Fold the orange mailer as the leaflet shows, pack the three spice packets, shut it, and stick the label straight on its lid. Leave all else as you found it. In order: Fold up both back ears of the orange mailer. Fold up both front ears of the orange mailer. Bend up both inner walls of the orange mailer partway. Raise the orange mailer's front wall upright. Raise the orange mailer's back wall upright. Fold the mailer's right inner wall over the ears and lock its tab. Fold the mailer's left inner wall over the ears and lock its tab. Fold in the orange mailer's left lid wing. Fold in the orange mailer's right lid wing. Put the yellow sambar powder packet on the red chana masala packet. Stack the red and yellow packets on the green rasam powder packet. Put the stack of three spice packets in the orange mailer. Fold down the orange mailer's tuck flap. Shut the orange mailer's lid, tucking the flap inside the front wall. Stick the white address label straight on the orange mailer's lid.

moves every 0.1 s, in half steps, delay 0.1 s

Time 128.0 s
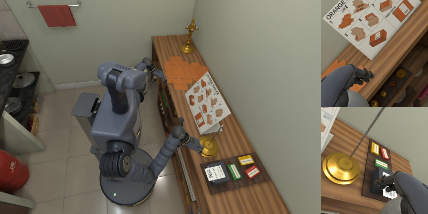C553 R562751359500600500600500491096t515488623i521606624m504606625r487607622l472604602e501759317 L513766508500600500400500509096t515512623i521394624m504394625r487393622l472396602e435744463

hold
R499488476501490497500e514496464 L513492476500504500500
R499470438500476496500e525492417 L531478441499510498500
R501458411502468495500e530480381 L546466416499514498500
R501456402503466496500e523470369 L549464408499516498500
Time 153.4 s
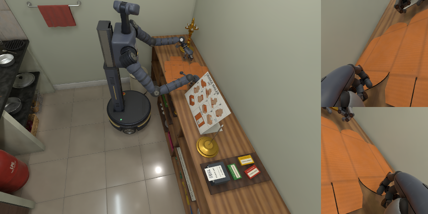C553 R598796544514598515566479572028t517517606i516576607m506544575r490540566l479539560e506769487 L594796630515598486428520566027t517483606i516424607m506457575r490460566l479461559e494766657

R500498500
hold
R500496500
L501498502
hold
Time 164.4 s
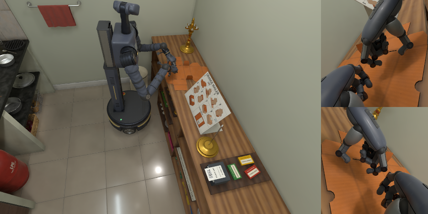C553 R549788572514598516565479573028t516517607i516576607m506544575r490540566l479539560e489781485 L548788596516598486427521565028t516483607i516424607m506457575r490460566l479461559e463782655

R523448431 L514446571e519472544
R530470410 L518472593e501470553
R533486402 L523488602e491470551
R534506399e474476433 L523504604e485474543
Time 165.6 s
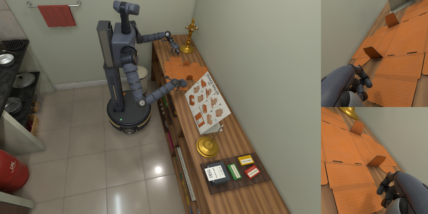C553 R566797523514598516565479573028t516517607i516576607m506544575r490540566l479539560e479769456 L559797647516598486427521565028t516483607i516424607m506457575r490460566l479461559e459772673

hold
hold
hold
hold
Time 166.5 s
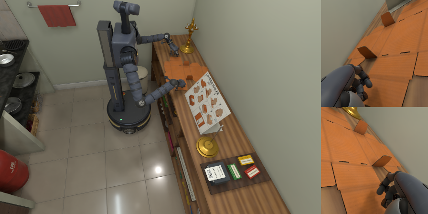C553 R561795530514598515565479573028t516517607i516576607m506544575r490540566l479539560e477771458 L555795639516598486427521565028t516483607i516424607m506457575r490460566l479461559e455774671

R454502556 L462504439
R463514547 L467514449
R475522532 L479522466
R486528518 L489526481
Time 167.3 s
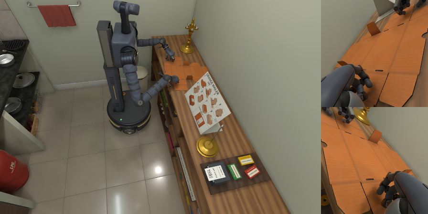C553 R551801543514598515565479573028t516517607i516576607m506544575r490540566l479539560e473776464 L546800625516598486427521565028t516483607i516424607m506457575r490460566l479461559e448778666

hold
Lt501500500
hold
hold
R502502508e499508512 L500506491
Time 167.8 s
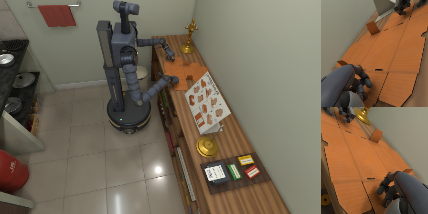C553 R550801543514598515565479573028t516517606i516576607m506544575r490540566l479539560e473776464 L546800626516598487427521565027t516483606i516424607m506457575r490460566l479461559e448778666

R501500515 L501502484
R501498515 L501502484
R501500511 L501502488t502501500
R499500507 L500502491
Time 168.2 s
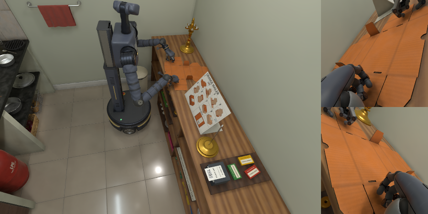C553 R551801545514598515565479573028t516517607i516576607m506544575r490540566l479539560e473778466 L546800623516598486427521565027t515483606i516424607m506457575r490460566l479461559e449779665

R499500507 L501502493
hold
Rt501500500
hold
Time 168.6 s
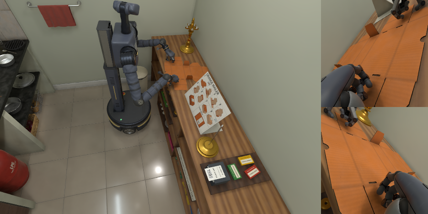C553 R550800546514598515565479573028t515516607i516576607m506544575r490540566l479539560e474778467 L546800622516598487427521565028t516484607i516424607m506457575r490460566l479461559e449779665

Lt502500500
L500504496
R500498504t502501500 L500502496
R501498506 L501502493
R501498506t503501500 L501500493
R499496507 L499498494
R499494507t504501499 L499496494
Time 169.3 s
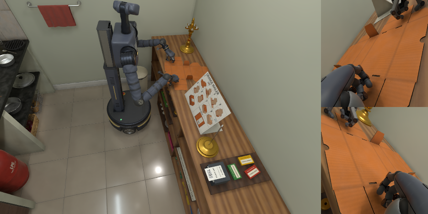C553 R550800546514598515565480573029t514516607i516576607m506544575r490540566l479539560e474778467 L546800622516598487427521565029t515484607i516424607m506457575r490460566l479461559e449779665

R499490507 L499494494
R498486505 L499488494t504498499
R499484507t505502498 L500482491
R498480510 L499478489t505497499
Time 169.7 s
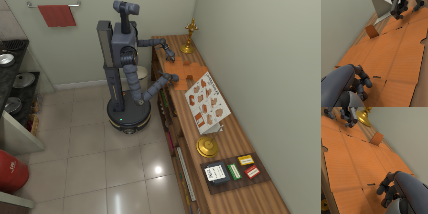C553 R550798546514598515565480573029t514516607i516576607m506544575r490540566l479539560e475778467 L546798622516598486427521566029t514485607i516424607m506457575r490460566l479461559e450778665

R499476512 L499478489
R499484512t506502499 L500486491t506497498
L500494491
R499500507
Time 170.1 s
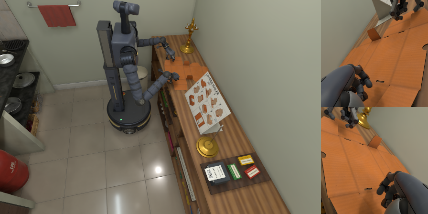C553 R550795547514598515565480573027t515517606i516576607m506544575r490540566l479539560e477778468 L546795621516598487427521566028t515483607i516424607m506457575r490460566l479461559e451778666

Lt506498499
hold
R499500507t506500499 L500502491
R499492512 L500494487
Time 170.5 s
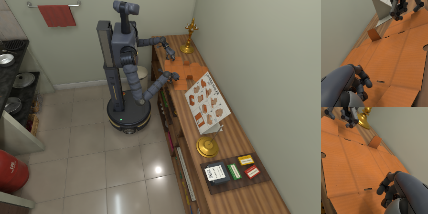C553 R550794547514598515565480573027t516518606i516576607m506544575r490540566l479539560e477778468 L546794621516598487427521566027t516483606i516424607m506457575r490460566l479461559e451778666

R498482519t505500499 L502484481t506499499e510508489
R497476526 L501478475
R497476530 L502476468
R497478539t504499500 L502478459
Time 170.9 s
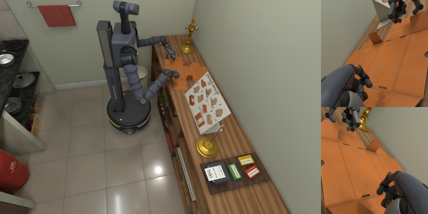C553 R550789551514598515565479573026t517519606i516576607m506544575r490540566l479539560e480778471 L546789617516598486427521566026t518481606i516424607m506457575r490460566l479461559e455779665

R496482546 L502484453t504501500
R496492551t503497500 L503494445t502502500
R496502551t502497500 L503506445t501503501
R495516549 L502518448t500504501
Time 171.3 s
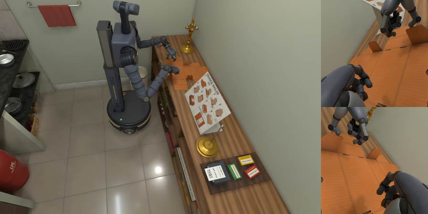C553 R550785561514598515565479573026t519519606i516576607m506544575r490540566l479539560e485780479 L547786607516598486427521565024t520479605i516424607m506457575r490460566l479461559e460781660

R498526546t500496501 L502528454t499505501
R499536538t499495501 L504532462t498505501
R499530534t498497500 L502528468t498503500
R496530524t498498500 L499530476t498502500
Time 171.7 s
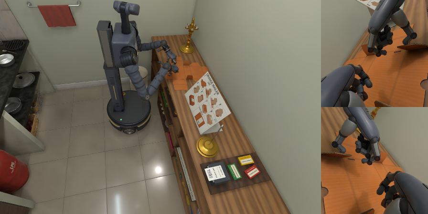C553 R549792570514598515565479573029t518515607i516576607m506544575r490540566l479539560e485783486 L548792598516598486427521565030t518485607i516424607m506457575r490460566l479461559e460784654

R497528517 L498530483t498501500
R501522511t498499499 L500522491
R501514506 L502514495t499500499
R501508502t499501499 L501508497t499499499
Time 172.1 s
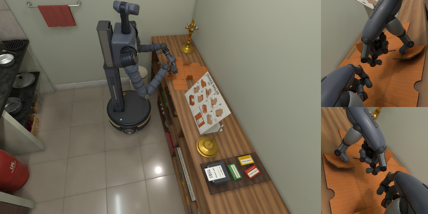C553 R549796572514598515565479573030t516515607i516576607m506544575r490540566l479539560e483784487 L548797596516598486427521565030t516485607i516424607m506457575r490460566l479461559e458785653

Rt499501499
hold
hold
Lt500500499
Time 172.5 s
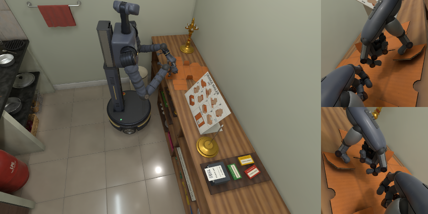C553 R549797572514598515565479573028t515517607i516576607m506544575r490540566l479539560e483784487 L547797596516598486427521565028t516484607i516424607m506457575r490460566l479461559e458785652

hold
hold
hold
hold
hold
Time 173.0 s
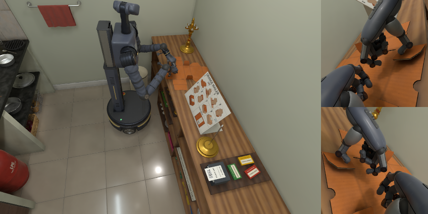C553 R549797572514598515565479573028t515517607i516576607m506544575r490540566l479539560e483784487 L548797596516598486427521565028t516483606i516424607m506457575r490460566l479461559e458785653

Rt501500499
R500494500 L500492500t500501500e503502492
R500456500 L500456500
R501418493 L503420505
R513422463t500499500 L509422538
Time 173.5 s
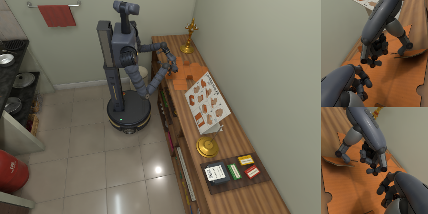C553 R549785571514598516565479573027t516517606i516576607m506544575r490540566l479539560e487782488 L548786597516598486427521565028t516483607i516424607m506457575r490460566l479461559e462784653

R524448431 L515446573
R530470410 L518470593e504472549
R533486402 L522486601e496474546
R534506399e479478433 L523504602e487476542
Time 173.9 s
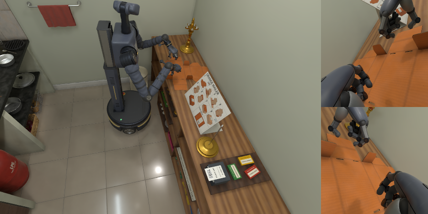C553 R555780554514598515565479573028t516517607i516576607m506544575r490540566l479539560e489777475 L551780614516598486427521565028t516483607i516424607m506457575r490460566l479461559e464778663

R535520401e472480438 L523520604e484480536
R535528403e470480443 L524530601
R535536406 L523536598
R533546416 L520544588
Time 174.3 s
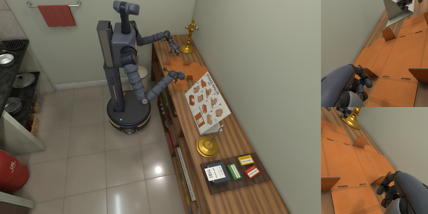C553 R563785533514598516565479573028t516517607i516576607m506544575r490540566l479539560e482773463 L557786636516598486427521565028t516483607i516424607m506457575r490460566l479461559e461774669

R526552430 L517552572
R515556457 L510556544
R506554484 L504554518
R501534497 L499534503
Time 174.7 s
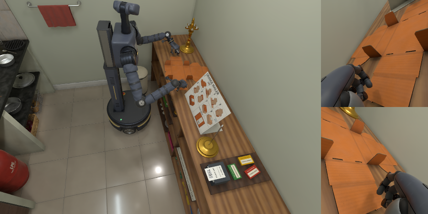C553 R566797523514598516565479573028t516517607i516576607m506544575r490540566l479539560e478772459 L559797647516598486427521565028t516483607i516424607m506457575r490460566l479461559e460774670

hold
R500500500
R498500501
R498502501 L502502499
R499508503 L501508497
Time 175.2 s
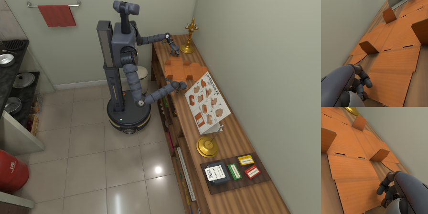C553 R566798523514598515565479573028t516517607i516576607m506544575r490540566l479539560e477772460 L559799647516598486427521565028t516483607i516424607m506457575r490460566l479461559e459774670

R501514506 L502514495
R499512512 L501512488
R499504516 L502504486
R498500514 L501504484t501500500
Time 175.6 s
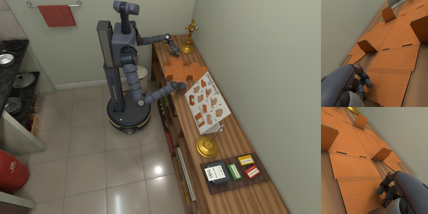C553 R566801525514598515565479573028t516517607i516576607m506544575r490540566l479539560e477773461 L559800645516598486427521565028t515483607i516424607m506457575r490460566l479461559e460775668

R501500511 L503502488
R500500509 L501502488
R500498509t502501500 L502500490t503499500
R500496509 L500498491
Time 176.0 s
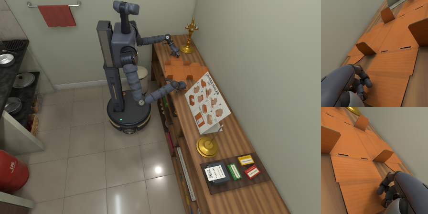C553 R566800526514598515565480573029t514516607i516576607m506544575r490540566l479539560e478774462 L560800644516598487427521565029t513484607i516424607m506457575r490460566l479461559e460775668

R500492509 L500494491t505498499
R497484508t505502499 L500486491
R498476510 L499478489
R498470514t506503498 L499470485t506497498
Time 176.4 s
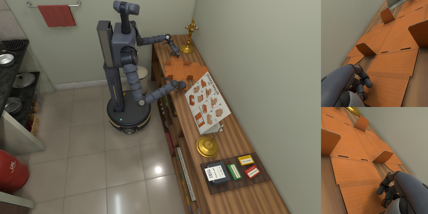C553 R566797526514598515565480573029t512515608i516576607m506544575r490540566l479539560e479773461 L560798643516598487427521566029t513484607i516424607m506457575r490460566l479461559e460775669

R498466519t507503498 L501466479t507497498
R497464526 L502464472
R496466533t508503498 L501466466t508497498e515504490
R498472541 L502472459
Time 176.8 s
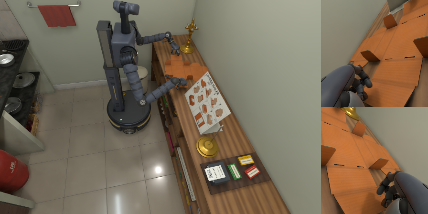C553 R566790529514598515565479573027t514517606i516576607m506544575r490540566l479539560e482772462 L560790641516598487427521566027t514483606i516424607m506457575r490460566l479461559e463774669

R498478546t506500499 L504478454t506499499
R498476543t498498501 L504476458t497502501
R497482544t496497501 L501482455
R497492544t496498501 L501492455t496502501
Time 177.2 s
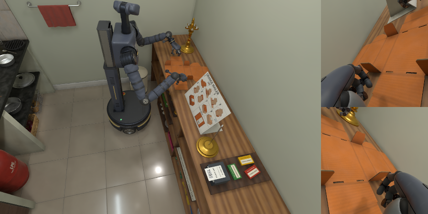C553 R565785539514598515565479573026t520518606i516576607m506544575r490540566l479539560e487773468 L560786631516598486427521565026t519481606i516424607m506457575r490460566l479461559e466775666

R498500541 L502500459t498501500
R500502527 L502502472
R499502512t499500500 L501502488
R499502503
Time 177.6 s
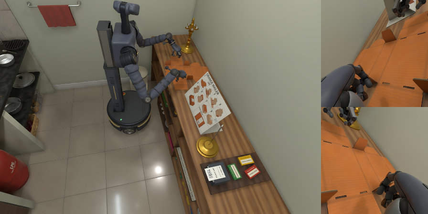C553 R565785546514598515565479573028t516517607i516576607m506544575r490540566l479539560e489775472 L561785624516598486427521565027t517483606i516424607m506457575r490460566l479461559e467776664

R499498498 L500496500
R499472494e507496501 L499472507
R501448488 L499448512
R500460491 L500460509
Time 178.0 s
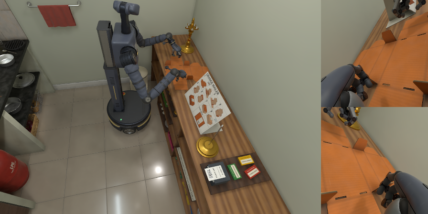C553 R565781545514598516565479573028t516517607i516576607m506544575r490540566l479539560e491774472 L561781625516598486427521565027t517483606i516424607m506457575r490460566l479461559e469774666

R498486496 L499486503
hold
hold
hold
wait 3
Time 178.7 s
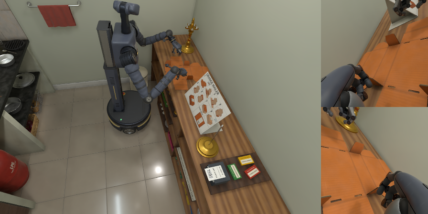C553 R565778544514598515565479573028t516517607i516576607m506544575r490540566l479539560e492773471 L561778626516598486427521565027t517483606i516424607m506457575r490460566l479461559e470774666

hold
R503514461 L499512538
R507528421 L497528577
R508538405 L495538591e468494522
R507544412 L495546582
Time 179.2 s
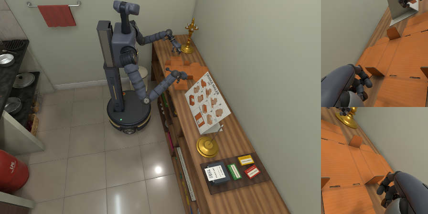C553 R566784529514598515565479573028t516517607i516576607m506544575r490540566l479539560e485771463 L560784641516598486427521565027t517483606i516424607m506457575r490460566l479461559e465773670

R506560439 L498560556
R502570468 L499568529
R501564488 L501562511
R501548497 L499546503
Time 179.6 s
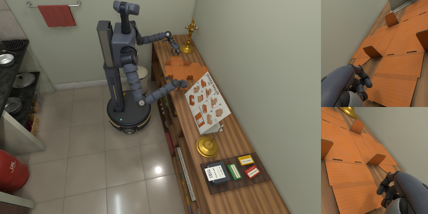C553 R567796522514598516565479573028t516517607i516576607m506544575r490540566l479539560e478772459 L560796647516598486427521565027t517483606i516424607m506457575r490460566l479461559e461774669

R500526500 L500524500
L500508500
hold
hold
hold
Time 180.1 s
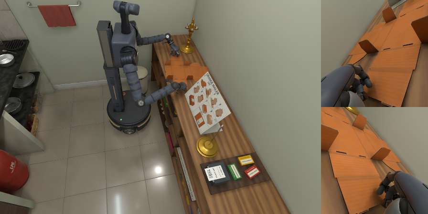C553 R567800522514598515565479573028t516517607i516576607m506544575r490540566l479539560e477773460 L560800647516598486427521565027t517483606i516424607m506457575r490460566l479461559e460775669

R497504504 L498504496
R495508504 L497508495
R495506509 L497506490
R500502513 L498502487
R500502513 L500502487
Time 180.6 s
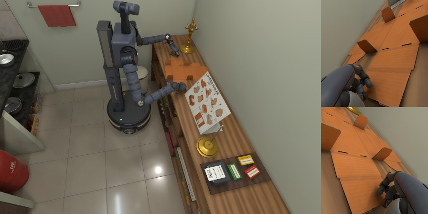C553 R566801524514598515565479573028t516517607i516576607m506544575r490540566l479539560e477773461 L559800645516598486427521565027t516483606i516424607m506457575r490460566l479461559e460776668

R499502512 L500502487t500501500
R498502510 L501502488
R500502509 L500502491
Rt502500500
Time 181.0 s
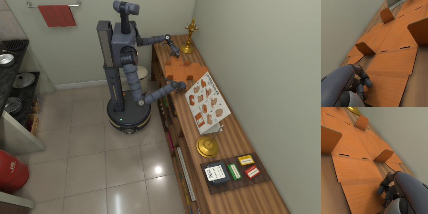C553 R566801526514598515565479573028t515517607i516576607m506544575r490540566l479539560e477774462 L559800643516598486427521565028t515483607i516424607m506457575r490460566l479461559e460776667

hold
R500502504t503500500 Lt502500500
hold
Lt503500500
R499500507t504500499 L502502495
L501500493
R500498509t504501499 L500500491t504499500
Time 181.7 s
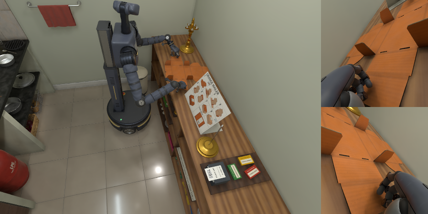C553 R566800526514598515565480573029t515516607i516576607m506544575r490540566l479539560e478774462 L559800643516598487427520565029t514484607i516424607m506457575r490460566l479461559e460776667

R498496510 L500498491
R498492510 L501494493
R498490510 L501490493t506498499
R498488510t505501499 L500488491
